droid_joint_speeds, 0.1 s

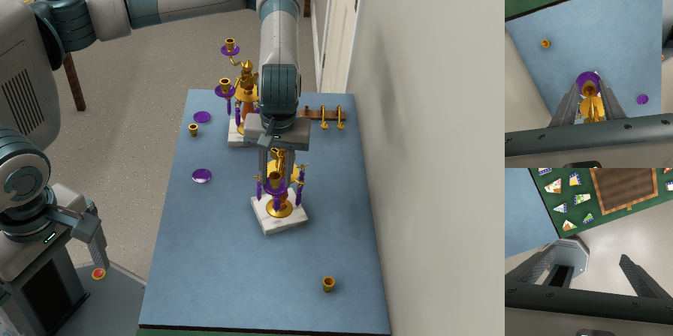R joints 110 47 -88 122 -69 97 -103, 478 -211 1180, 0 0 -100, 0 -100 0, 128. L joints 95 51 -98 113 90 -88 -7, 551 285 1008, -2 6 -100, -93 -36 -1, 40. Torso joints 762. Base. Camera 893 -414 1821, -35 61 -71, 87 50 0

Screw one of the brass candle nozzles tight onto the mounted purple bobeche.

[-0.02, 0.00, -0.01, 0.01, -0.02, -0.01, 0.00, 0.00, 0.01, -0.01, -0.04, -0.01, 0.01, 0.03, 2.10, 0.69, 0.011, 0.000, 0.000, 0.00]
